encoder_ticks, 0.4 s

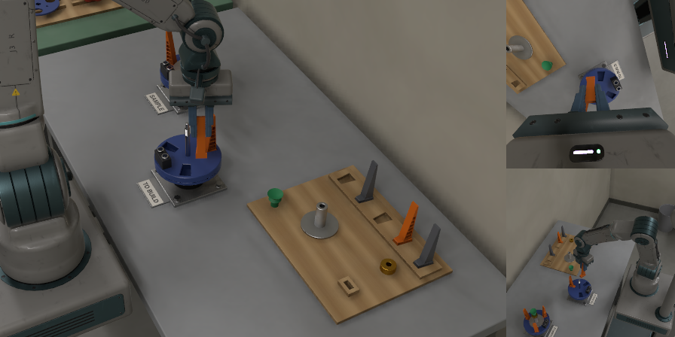R joints -83 20 -81 129 26 50 100, 400 77 187, 0 0 -100, -91 41 0, 16. Torso joints 552. Base. Camera -85 -939 1113, 38 64 -67, 88 -48 4
1102,2275,1131,3518,2346,2621,3186,16,552,0,0,2048

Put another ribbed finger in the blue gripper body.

1069,2296,1154,3582,2402,2560,3245,0,552,0,0,2048
